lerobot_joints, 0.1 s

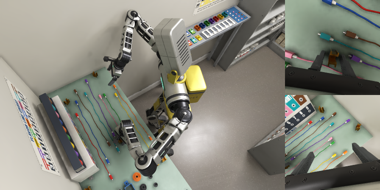R joints 117 51 -107 133 -105 77 -96, 415 -165 229, 50 0 -87, 0 -100 0, 110. L joints 91 46 -121 121 -121 70 -61, 383 207 19, 21 14 -97, 57 -82 0, 44. Torso joints 457. Base. Camera 349 559 1277, -11 -47 -88, -99 14 5
{"right_j1.pos": 116.6, "right_j2.pos": 50.9, "right_j3.pos": -107.4, "right_j4.pos": 132.7, "right_j5.pos": -105.3, "right_j6.pos": 76.9, "right_j7.pos": -95.7, "right_grip.pos": 100, "left_j1.pos": 90.8, "left_j2.pos": 46.1, "left_j3.pos": -121.1, "left_j4.pos": 120.8, "left_j5.pos": -121.0, "left_j6.pos": 70.2, "left_j7.pos": -61.3, "left_grip.pos": 40, "t1.pos": 456.9, "forward.pos": 0.0, "left.pos": 0.0, "turn_left.pos": 0.0}

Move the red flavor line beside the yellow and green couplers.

{"right_j1.pos": 116.6, "right_j2.pos": 50.9, "right_j3.pos": -107.4, "right_j4.pos": 132.7, "right_j5.pos": -105.3, "right_j6.pos": 76.9, "right_j7.pos": -95.8, "right_grip.pos": 100, "left_j1.pos": 90.8, "left_j2.pos": 46.1, "left_j3.pos": -121.1, "left_j4.pos": 120.8, "left_j5.pos": -120.9, "left_j6.pos": 70.2, "left_j7.pos": -61.4, "left_grip.pos": 4, "t1.pos": 456.8, "forward.pos": -0.1, "left.pos": 0.0, "turn_left.pos": 0.0}
